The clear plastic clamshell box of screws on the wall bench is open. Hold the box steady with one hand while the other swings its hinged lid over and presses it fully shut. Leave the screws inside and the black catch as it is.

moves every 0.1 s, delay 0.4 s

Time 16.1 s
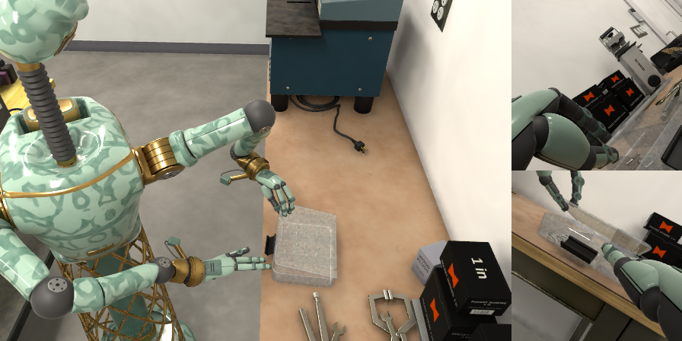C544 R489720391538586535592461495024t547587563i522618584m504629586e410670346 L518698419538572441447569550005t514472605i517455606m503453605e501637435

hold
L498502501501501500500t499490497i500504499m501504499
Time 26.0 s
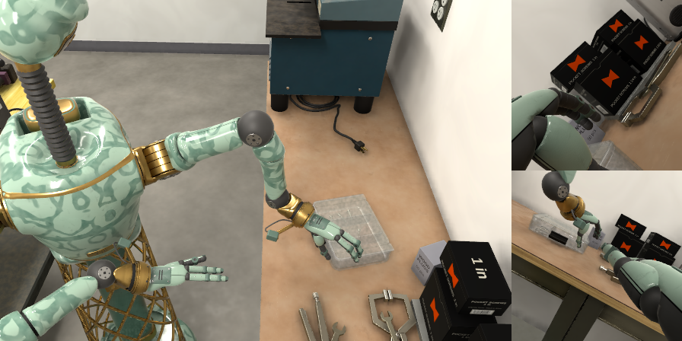C544 R465706377540586531592462487024t547587563i522618584m504629586e384674328 L550704390548583472429556543064t513499604i518422605m504422605e499629415

L487486498
R498500501 L486473497
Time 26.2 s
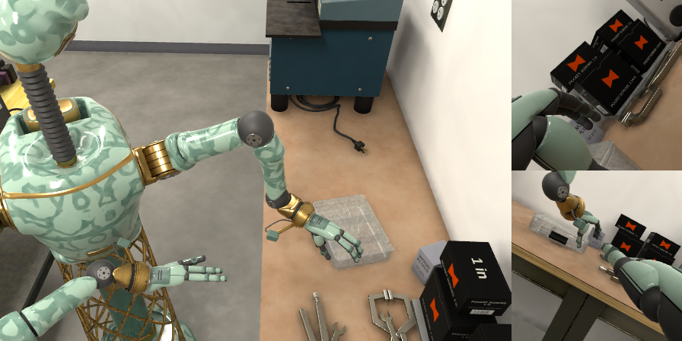C544 R464706377540586532592462487024t547587563i522618584m504629586e384674328 L549704390548583472429556543064t513499604i518422605m504422605e499629415

L488462498
L489458498
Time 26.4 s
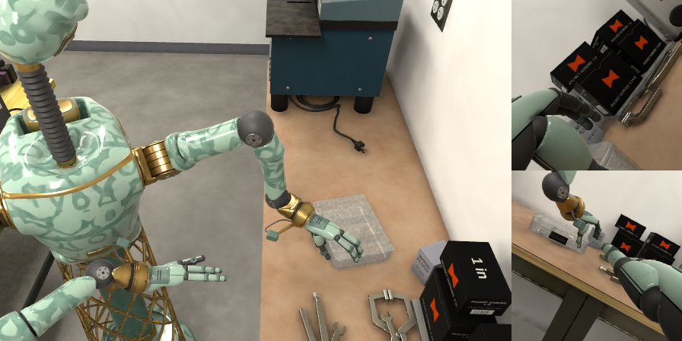C544 R464706377540586532592462487024t547587563i522618584m504629586e384674328 L549704390548583472429556543064t513499604i518422605m504422605e498628414

L491460499e470472497
L494470500e476481491
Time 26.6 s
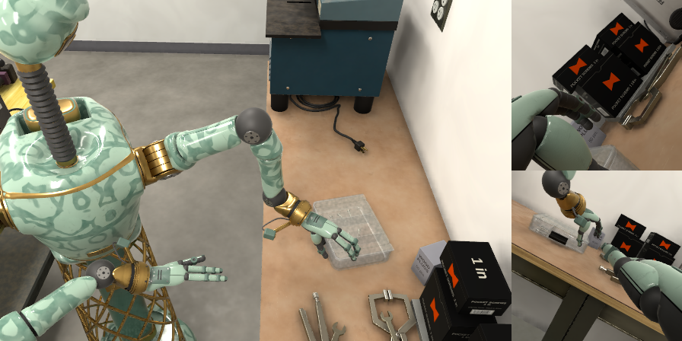C544 R464706377540586531592462487024t547587563i522618584m504629586e384674328 L546698390548583472429556543064t513499604i518422605m504422605e495623414

L496480500e484490488
L498490500e492496492
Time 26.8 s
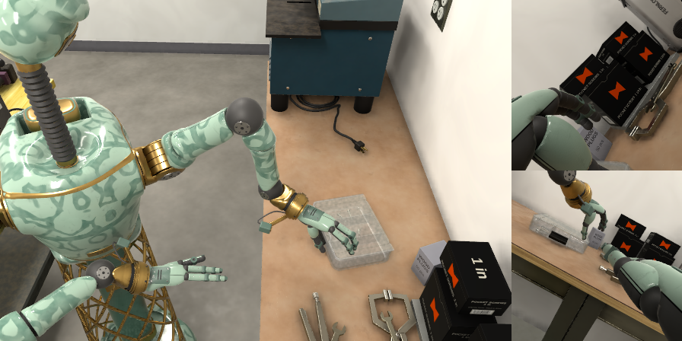C544 R464706377540586532592462487024t547587563i522618584m504629586e384674328 L544691389548583472429556543064t513499604i518422605m504422605e488615413

hold
hold
